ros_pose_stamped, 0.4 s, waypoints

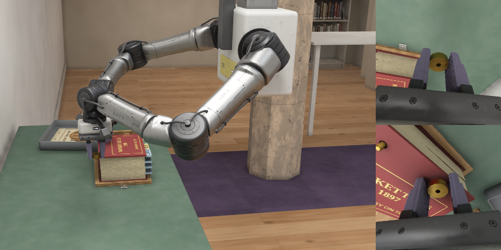R 518 -82 918, 0 0 -100, 79 -62 0, 33. L 555 198 964, 0 0 -100, 100 6 0, 26. Base. Camera 607 1696 1519, -21 -93 -30, -98 21 2
right_pose: {position: {x: 0.5184, y: -0.0819, z: 0.9178}, orientation: {x: -0.899, y: -0.438, z: 0.001, w: 0.002}}
right_gripper: {position: 0.0327}
left_pose: {position: {x: 0.5550, y: 0.1984, z: 0.9640}, orientation: {x: 0.686, y: 0.728, z: -0.002, w: 0.001}}
left_gripper: {position: 0.0260}
base: {forward: 0.0000, left: 0.0000, turn_left: 0.000}

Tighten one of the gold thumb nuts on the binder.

right_pose: {position: {x: 0.5177, y: -0.0813, z: 0.9170}, orientation: {x: -0.613, y: -0.790, z: -0.002, w: 0.003}}
left_pose: {position: {x: 0.5547, y: 0.1989, z: 0.9635}, orientation: {x: 0.687, y: 0.727, z: -0.001, w: 0.001}}
left_gripper: {position: 0.0004}
base: {forward: 0.0000, left: -0.0002, turn_left: 0.000}
